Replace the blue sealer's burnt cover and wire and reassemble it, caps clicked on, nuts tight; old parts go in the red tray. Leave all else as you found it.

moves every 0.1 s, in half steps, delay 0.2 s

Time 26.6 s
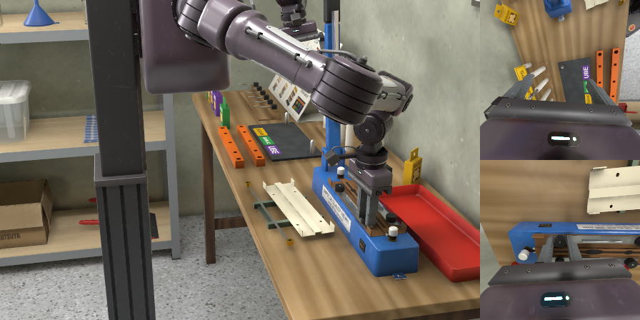C522 R567667560500600500485500599027e540575496 L544617689521598493403522508110e464542727

R500498498500492500500
R500498498500450500500
R500498498500406500500e509486505
R500498498500386500500
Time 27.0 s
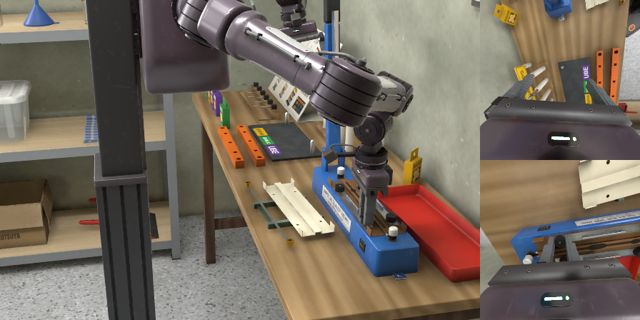C522 R567667560500600500474500597022e540575496 L544617689521598493403522508110e464542727

R500498498500382500500
R500498498500382500500
R500498498500382500500e510482503
R500498498500382500500
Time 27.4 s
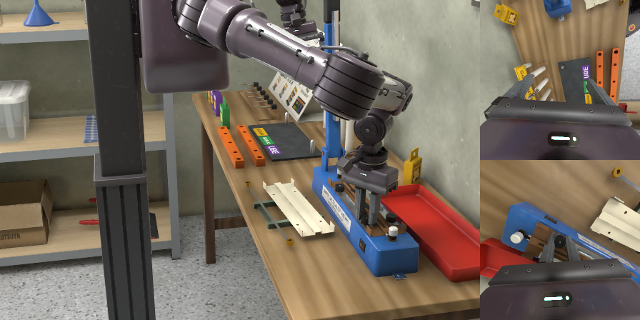C522 R567667560500600500414500551022e541572496 L544617689521598493403522508110e464542727

R500498498500382500500
R500498498500382500500
R500498498500382500500e509486507
R500498498500382500500
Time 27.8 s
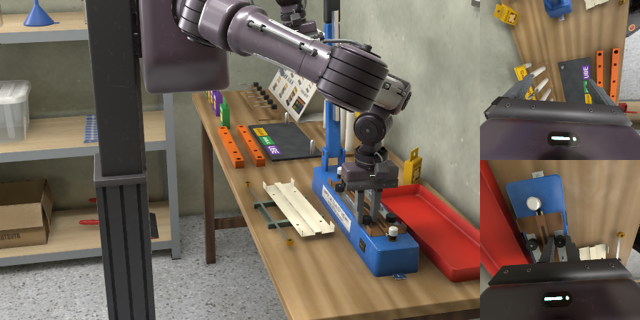C522 R567666560500600500411500454022e543569497 L544617689521598493403522508110e465542727

R500498498500382500500
R500498498500382500500e511482509
R500498498500382500500
R500498498500382500500
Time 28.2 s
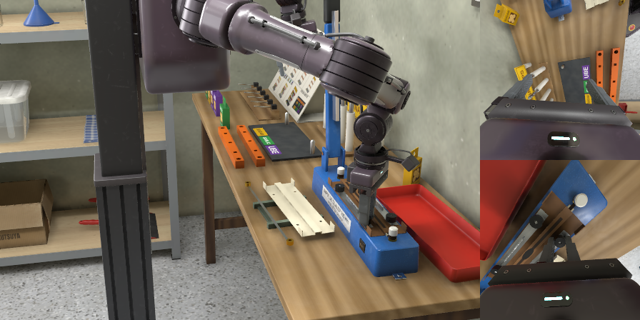C522 R567666560500600500470500405022e544565497 L544617689521598493403522508110e465542727

R500498498500384500500
R500500498500382500500e511480509
R500500498500382500500
R500500498500382500500
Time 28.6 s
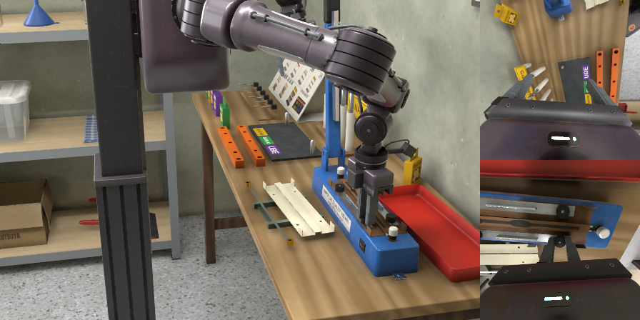C522 R567666560500600500555500417022e546562499 L544617689521598493403522508110e465542727

R500500498500382500500
R500500498500382500500e511480511
R500500498500382500500
R500500498500382500500
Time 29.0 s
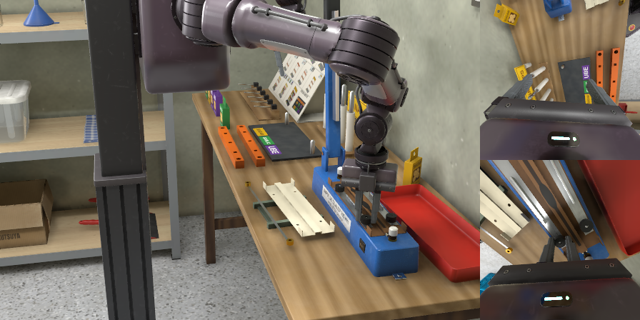C522 R567666560500600500600500503022e548558500 L544617689521598493403522508110e465542727

R500500498500390500510
R500500498500432500505
hold
R500500498500496500500
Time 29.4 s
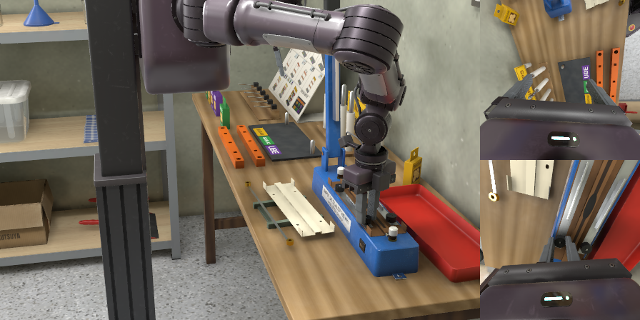C522 R567666560500600500574500568022e549555502 L544617689521598493403522508110e465542727

hold
hold
R496498499500508500500
R496498499500550500500e500502498
